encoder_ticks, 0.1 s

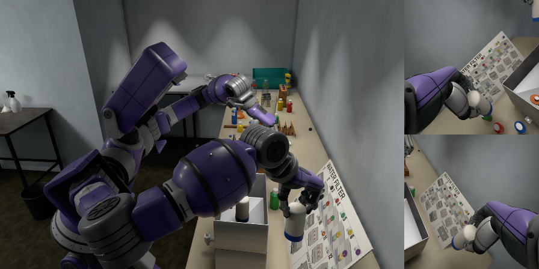R joints 146 52 -98 90 103 -69 10, 566 -202 379, 0 0 -100, 87 49 0, 34, tips 14 23 124, 24 72 125, 6 72 125, -10 43 56. L joints 128 60 -75 113 83 -82 39, 502 199 342, 0 0 -100, -97 26 0, 34, tips 15 -21 124, 24 -71 125, 6 -71 125, -10 -43 56. Torso joints 438. Base. Camera 460 -735 818, -17 89 -43, 98 17 -4
3705,2634,927,3067,3216,1264,2162,34,14,23,124,24,72,125,6,72,125,-10,43,56,3502,2730,1192,3335,2990,1110,2493,34,15,-21,124,24,-71,125,6,-71,125,-10,-43,56,438,0,0,2048

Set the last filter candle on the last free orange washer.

3705,2635,928,3067,3217,1264,2162,20,18,48,117,22,60,122,6,59,121,-10,43,56,3518,2715,1201,3329,3001,1090,2502,20,17,-47,117,23,-58,122,6,-60,122,-10,-43,56,438,0,0,2048
